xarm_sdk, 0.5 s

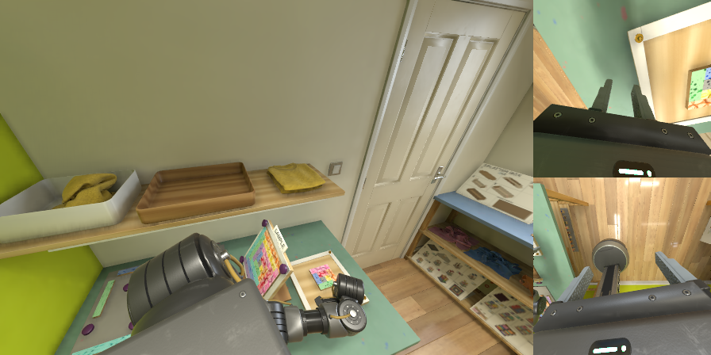R 457 -280 454, 0 0 -100, 0 -100 0, 110. L 487 244 68, 1 1 -100, 66 75 1, 35. Base. Head 61 28. Camera 94 79 851, 43 77 -47, 87 -49 0
right.set_servo_cartesian([457.4, -279.9, 453.6, -180.0, 0.1, 0.0])
right.set_gripper_position(850)
left.set_servo_cartesian([486.6, 244.1, 67.8, 179.3, 0.1, 138.8])
left.set_gripper_position(267)
base.move(0.0, 0.0, 0.0)
head.move(60.9, 28.0)

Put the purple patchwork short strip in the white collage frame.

right.set_servo_cartesian([457.4, -279.4, 453.8, -180.0, 0.0, 0.0])
left.set_servo_cartesian([358.2, 241.8, 67.0, 180.0, 0.2, 122.4])
base.move(0.1, 0.0, 0.0)
head.move(60.8, 28.1)
